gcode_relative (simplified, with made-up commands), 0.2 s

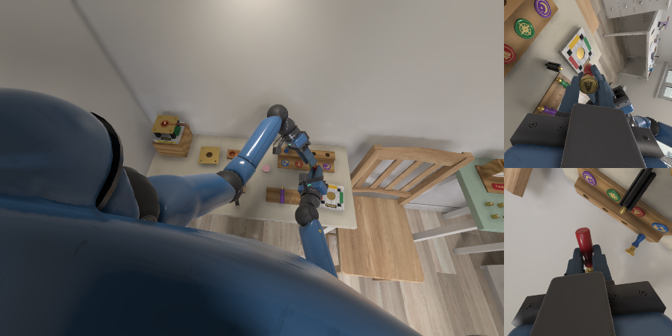R 534 -54 924, 96 4 -28, -23 69 -68, 18. L 546 -16 953, -18 -75 -63, -45 -51 74, 29. Base. Camera 89 27 1644, 43 19 -88, 41 -91 0

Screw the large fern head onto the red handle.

T1 G91 G1 X0.0 Y0.0 Z0.0 A0.0 B0.0 C0.0 S0.0
T2 G91 G1 X1.9 Y1.1 Z-0.2 A-3.0 B-19.2 C-15.9 S24.7
